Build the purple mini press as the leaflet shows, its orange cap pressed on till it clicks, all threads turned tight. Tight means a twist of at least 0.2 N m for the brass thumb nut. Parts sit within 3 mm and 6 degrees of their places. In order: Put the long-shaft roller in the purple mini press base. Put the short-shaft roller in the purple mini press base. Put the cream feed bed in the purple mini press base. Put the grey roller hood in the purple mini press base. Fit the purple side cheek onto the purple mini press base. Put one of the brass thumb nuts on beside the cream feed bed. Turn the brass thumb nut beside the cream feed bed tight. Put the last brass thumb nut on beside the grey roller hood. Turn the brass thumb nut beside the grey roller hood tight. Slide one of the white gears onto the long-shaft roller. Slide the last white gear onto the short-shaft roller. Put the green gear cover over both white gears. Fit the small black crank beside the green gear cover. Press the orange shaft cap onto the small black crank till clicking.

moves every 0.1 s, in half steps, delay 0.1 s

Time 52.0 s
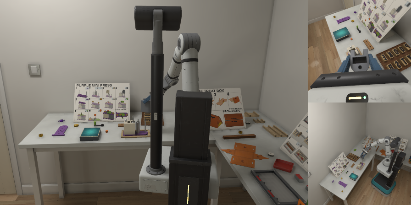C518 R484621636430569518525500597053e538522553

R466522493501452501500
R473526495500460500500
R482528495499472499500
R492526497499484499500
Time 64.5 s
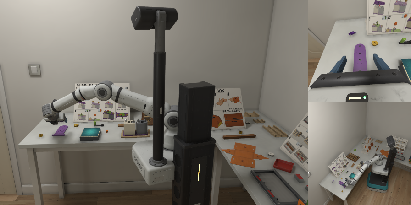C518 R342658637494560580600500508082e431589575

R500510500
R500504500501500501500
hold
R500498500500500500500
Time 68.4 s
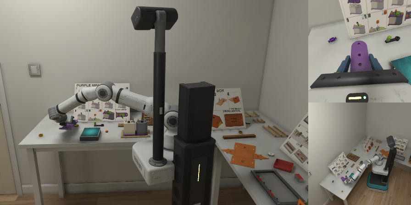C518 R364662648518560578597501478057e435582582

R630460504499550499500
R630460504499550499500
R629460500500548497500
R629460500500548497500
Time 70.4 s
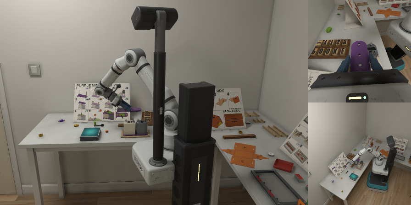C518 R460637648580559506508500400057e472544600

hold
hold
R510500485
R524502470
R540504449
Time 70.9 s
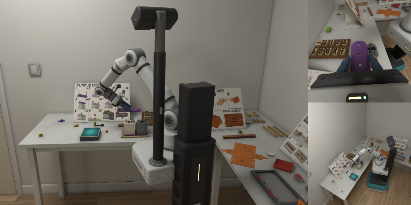C518 R462637646580559506508500400057e473542599

R547506439
R541510447
R527510464
R513508482
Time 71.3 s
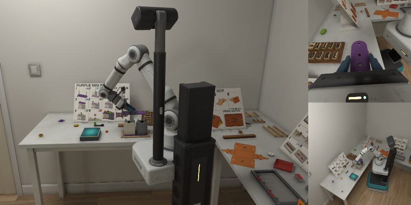C518 R470639636580559507508500400057e477538594

R506506492
hold
hold
hold
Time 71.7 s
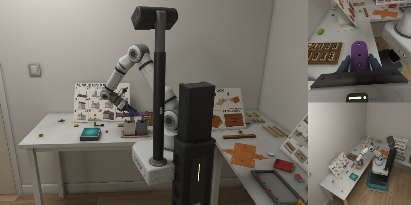C518 R472640634580559506508500400057e477537594

R500502500
R500506500
R500510500
R500512500
R500512500
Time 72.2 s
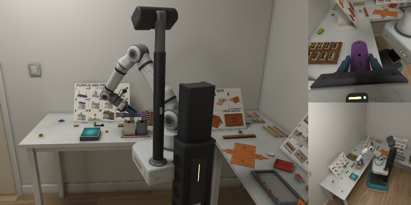C518 R472641634580559506508500400057e476538594

R500512500
R500510500501500501500
R500510500
R500510500
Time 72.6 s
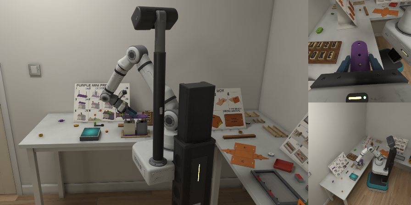C518 R471644634580560507508501400057e475539595

R500512500
R500512500
R500512500
R500510500
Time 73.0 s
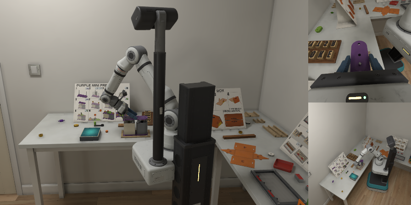C518 R472647634580560507508501400057e474541596

R500512500
R500512500
R500512500
R500510500
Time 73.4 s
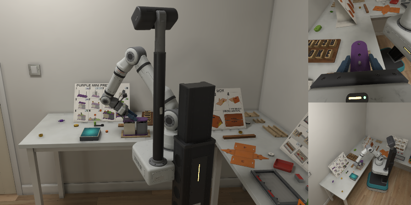C518 R472649634580560507508501400057e472542597

R500510500
R500512500
R500514500
R500500500500500500500
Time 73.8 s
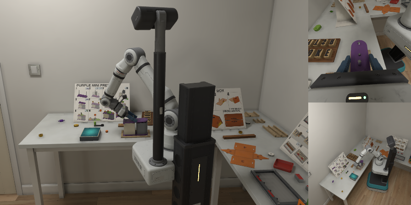C518 R472651634581559507508500400057e471543597

hold
R500494500500500500500
hold
hold
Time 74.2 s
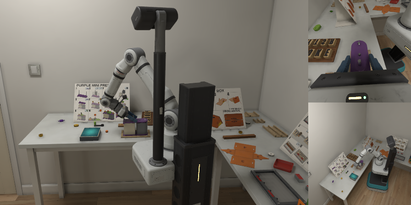C518 R472651634580559507508500400057e472543597

hold
R500502500
hold
hold
R499500501
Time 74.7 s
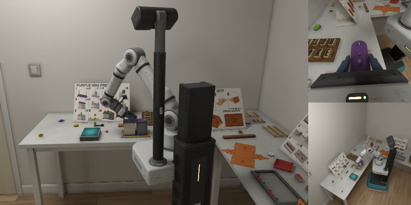C518 R472651634580559506508500400057e471543597

hold
R497500500
R499500499
hold
hold
R500498500
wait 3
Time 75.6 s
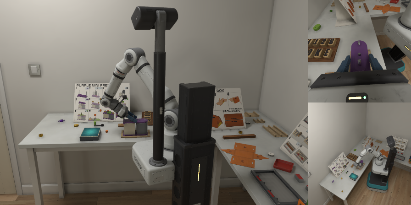C518 R471651634580559506508500400057e471543597

R500502500
R500506500
R500508500
hold
hold
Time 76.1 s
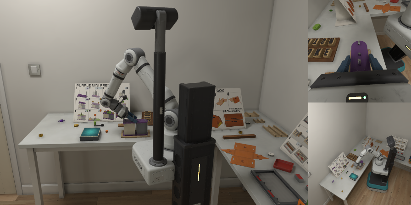C518 R471652634580559507508500400057e471543598

R500500500
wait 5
R500500500500500500514
hold
hold
hold
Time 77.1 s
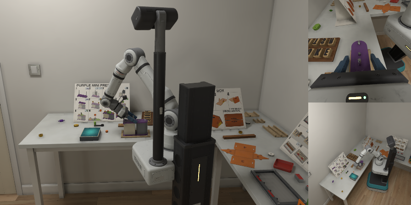C518 R471652634580559506508500400071e471543598

hold
hold
R500480500
R496460501500496500477
R477440502500486500500
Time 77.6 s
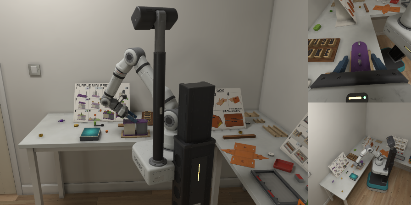C518 R471648634580559507509500400070e473541596

R453430503500472500500
R421432506500454500500
R394442510500440500500
R377464512500434500500
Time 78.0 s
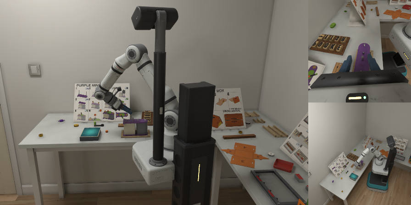C518 R456635636574560530538500407048e474537586

R371482512500434500500
R367498510500432500500
R360508506500432500500
R357518500500432500500
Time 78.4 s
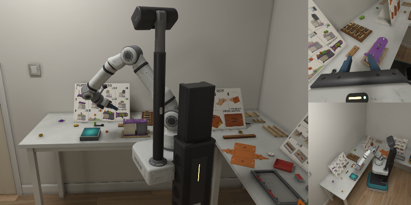C518 R428633637552560561576499435048e467540579

R356522499501432501500
R354526494500432503500
R355528489499432501500
R355530486499434501500
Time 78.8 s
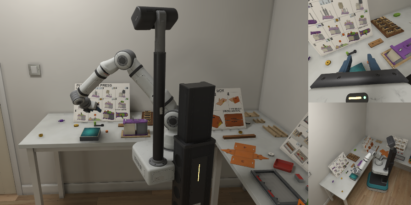C518 R398638636518560578597499478048e459545574

R355532483499436501500
R355534480500436503500
R356536479500438503500
R358540477499440501500
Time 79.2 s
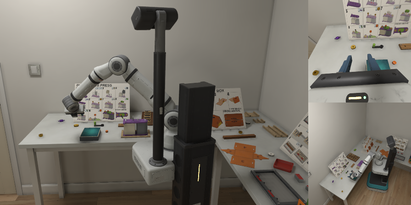C518 R368644632483560578598499522048e451553573

R358542477499440501500
R359544476500442503500
R364544475501444501500
R373546476500446500500
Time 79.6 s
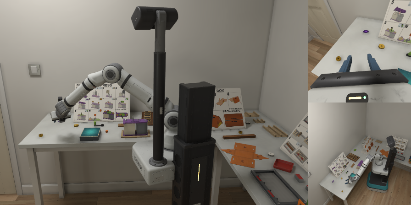C518 R336654626451560563578499562048e442565574

R386546478499452501500
R410542483500462503500
R432540487500470503500
R458532493499482501500
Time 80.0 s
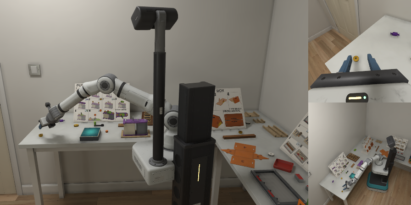C518 R320661622438560550562499579048e435579577

R477524499499490501500
hold
R499504501
hold
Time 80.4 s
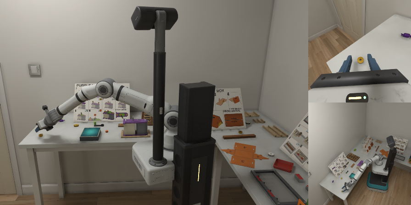C518 R317664622435560547558499581048e434583578

hold
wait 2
R496514504
R491528508
R490542510
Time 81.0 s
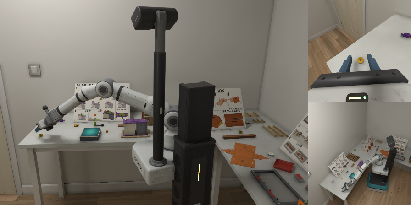C518 R316666623435560547558499581048e433586578

R490540507
R493532504
R496522504
hold
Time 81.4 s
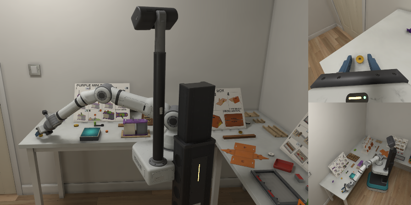C518 R314674624435560547558499581048e431592579

hold
hold
R501500499500500500460
R500500500500500500460
R500500500500500500460
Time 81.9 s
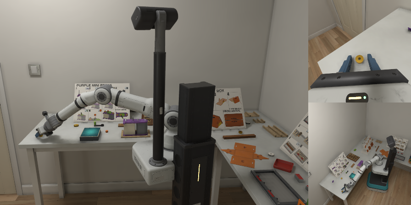C518 R314675624435560547558499581043e431593579

R500500500500500500462
hold
hold
hold
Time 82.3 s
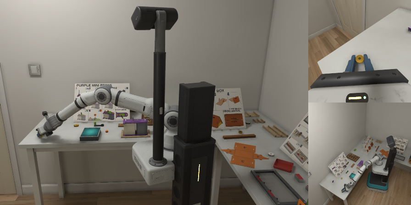C518 R314675624435560547558499581024e431593579

hold
R507484499500502500500
R518468502500506500500
R547458506500514500500
R576462511500522500500
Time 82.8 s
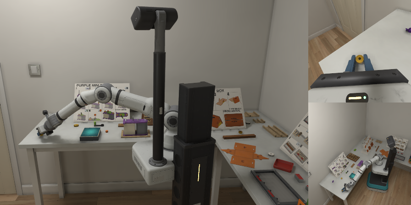C518 R317671624437560549561499580024e433586579

R604466514500530500500
R623470516499536499500
R632474518499538499500
R635474518499540499500
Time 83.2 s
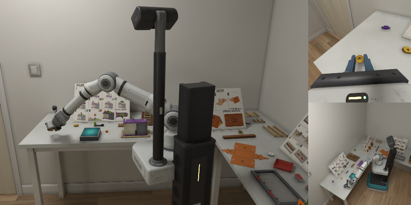C518 R339664627448560561576500565024e441568577

R638474518500540500500
R637472517501540499500
R637474517500540497500
R635474515500540497500
